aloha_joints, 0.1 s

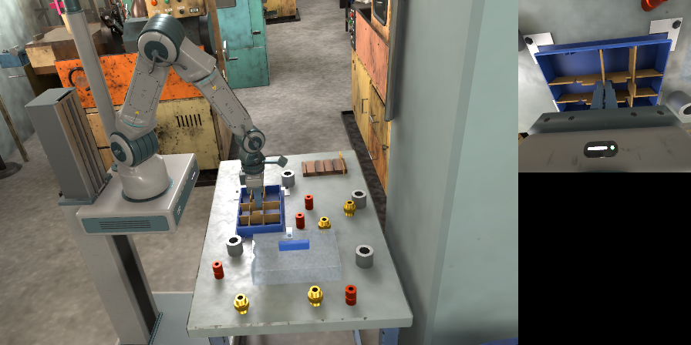R joints 33 30 31 134 -37 25 26, 416 -32 43, 0 0 -100, 6 -100 0, 2. Torso joints 566. Base. Camera 598 -1079 796, -14 84 -52, 99 9 -11
[0.569, 0.518, 0.547, 2.334, -0.650, 0.438, 0.460, 0.02, 0.566, 0.000, 0.000, 0.000]

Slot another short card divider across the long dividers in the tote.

[0.549, 0.532, 0.524, 2.335, -0.670, 0.419, 0.479, 0.00, 0.566, 0.000, 0.000, 0.000]
